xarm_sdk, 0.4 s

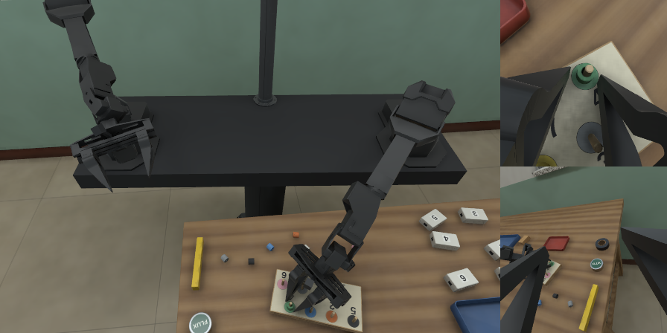R 430 -285 1107, 85 43 -29, 44 -90 -6, 66. L 556 30 829, 39 -51 -77, -83 -55 -5, 26. Camera 791 -69 1525, -68 1 -73, 1 100 0
right.set_servo_cartesian([430.2, -285.4, 1106.9, -167.8, -72.6, 14.2])
right.set_gripper_position(850)
left.set_servo_cartesian([555.8, 30.2, 829.0, -176.4, -39.9, -58.6])
left.set_gripper_position(334)

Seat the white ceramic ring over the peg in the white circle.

right.set_servo_cartesian([430.3, -285.3, 1106.8, -167.7, -72.6, 14.1])
left.set_servo_cartesian([521.9, 33.7, 871.6, -157.2, -23.2, -80.9])
left.set_gripper_position(430)
